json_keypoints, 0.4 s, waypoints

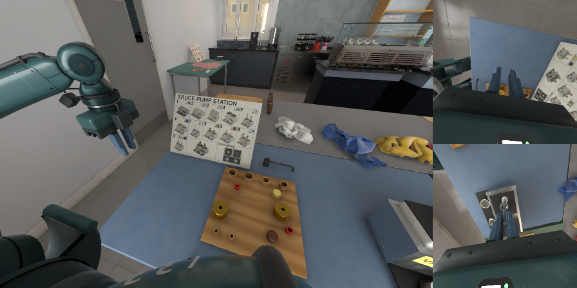R 439 -426 347, 1 0 -100, 100 -4 1, 9. L 327 352 260, 0 0 -100, 100 -4 0, 17. Base. Camera 111 26 519, 74 24 -63, 30 -95 0
{"right": {"points": [438.1, -426.3, 466.7, 425.1, -425.4, 346.6, 453.6, -426.6, 346.9]}, "left": {"points": [327.0, 352.5, 380.3, 345.7, 351.4, 260.3, 308.2, 352.8, 260.3]}, "base": [0.0, 0.0, 0.000]}

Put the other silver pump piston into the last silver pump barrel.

{"right": {"points": [427.1, -472.9, 459.9, 418.1, -472.8, 339.9, 438.1, -473.7, 340.0]}, "left": {"points": [327.0, 352.4, 380.5, 345.6, 351.4, 260.5, 308.2, 352.9, 260.5]}, "base": [0.0, -0.2, 0.000]}
